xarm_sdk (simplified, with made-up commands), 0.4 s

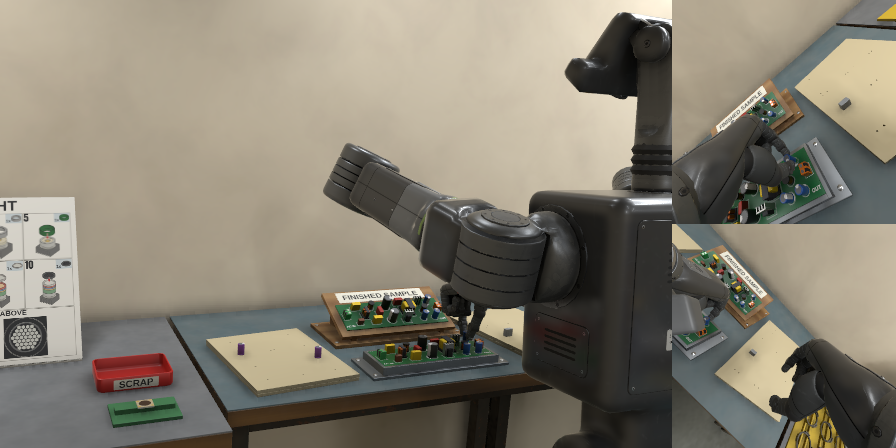R 444 -243 944, 0 0 -100, 97 25 0, 24, tips 15 19 124, 15 74 125, 6 43 74, -10 40 66, -21 39 59. L 473 -40 848, 5 0 -100, -100 0 -5, 0, tips 16 -36 124, 16 -58 125, 7 -45 62, -10 -43 56, -22 -42 51. Camera -658 727 1301, 90 -38 -19, -38 -92 6
right.set_servo_cartesian([444.5, -242.5, 944.1, -179.9, -0.2, 104.6])
right.set_gripper_position(216)
right.move_thumb(14.7, 19.5, 124.2)
right.move_index(15.1, 74.5, 125.1)
right.move_middle(6.1, 43.3, 74.5)
right.move_ring(-9.9, 40.2, 65.8)
right.move_little(-21.3, 39.0, 59.3)
left.set_servo_cartesian([473.0, -40.3, 848.3, -177.3, 0.0, -89.7])
left.set_gripper_position(2)
left.move_thumb(15.5, -35.9, 124.2)
left.move_index(15.9, -57.7, 125.2)
left.move_middle(6.8, -44.7, 62.2)
left.move_ring(-9.9, -43.1, 55.8)
left.move_little(-21.7, -41.7, 51.0)

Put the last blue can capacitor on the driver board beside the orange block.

right.set_servo_cartesian([444.4, -242.6, 944.1, -179.9, -0.2, 104.6])
right.set_gripper_position(217)
right.move_thumb(14.8, 20.0, 124.2)
right.move_index(14.4, 74.5, 125.0)
right.move_middle(5.9, 43.3, 73.8)
right.move_ring(-10.0, 40.2, 65.7)
right.move_little(-21.0, 39.0, 59.3)
left.set_servo_cartesian([473.0, -39.6, 844.2, -177.4, 0.0, -89.5])
left.set_gripper_position(5)
left.move_thumb(17.4, -52.9, 118.2)
left.move_index(18.8, -41.6, 119.0)
left.move_middle(6.7, -44.8, 62.2)
left.move_ring(-10.1, -42.7, 55.8)
left.move_little(-21.4, -41.7, 51.0)
